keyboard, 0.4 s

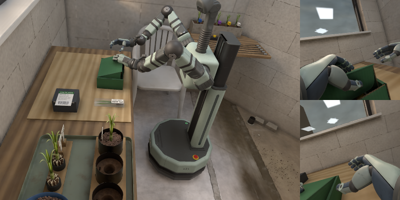R -133 769 1498, -44 30 -84, -89 -20 40, 60, tips 12 3 104, 17 76 105, 3 76 105, -10 76 102. L -97 780 1364, -41 59 69, 84 54 4, 37, tips 14 -9 105, 18 -57 105, 3 -60 105, -10 -65 102. Base. Camera 903, 8 62 78, 99 -13 0

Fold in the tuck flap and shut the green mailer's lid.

R> x1 L> d1 r1 l3 z2 thumb 1 6 0 index 0 -2 0 middle 0 -4 0 ring 1 -2 0
